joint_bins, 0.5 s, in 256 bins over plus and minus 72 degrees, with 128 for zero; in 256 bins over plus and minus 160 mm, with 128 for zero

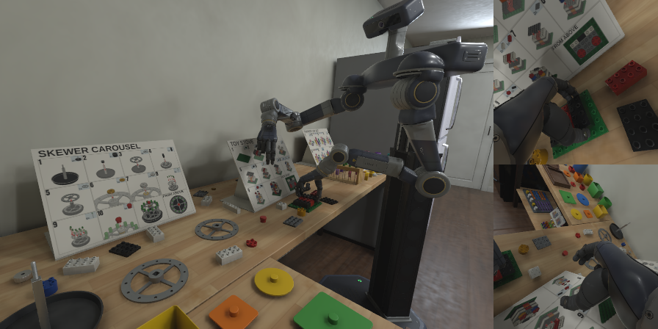R joints 19 69 -72 78 82 -69 -29, 503 40 197, -1 0 -100, 17 99 0, 71, tips 15 4 124, 23 89 125, 6 90 125, -10 40 66, -22 39 60. L joints -4 -15 -21 114 7 -64 -21, 326 18 28, 0 -1 -100, -73 68 0, 58, tips 16 -10 124, 24 -82 125, 6 -82 125, -10 -43 56, -22 -42 51. Torso joints 630. Base. Camera 634 961 373, -4 -98 -21, -100 3 2

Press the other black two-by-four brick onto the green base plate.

128 128 128 128 128 128 128 188 128 128 128 128 128 128 128 128 128 128 128 128 128 128 128 128 128 129 128 129 128 127 113 128 128 128 128 128 128 128 128 128 128 128 128 128 128 128 128 128 128 128
